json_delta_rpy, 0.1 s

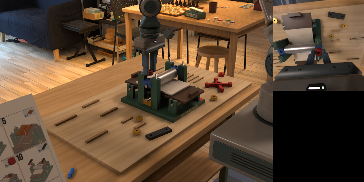R 500 77 171, 1 0 -100, 0 100 0, 25. Base. Camera -227 935 615, 61 -67 -42, -74 -67 -2

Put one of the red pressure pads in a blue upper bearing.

{"arm": {"position": {"x": 0.3, "y": -0.3, "z": -1.3}, "grip": 0.00}}
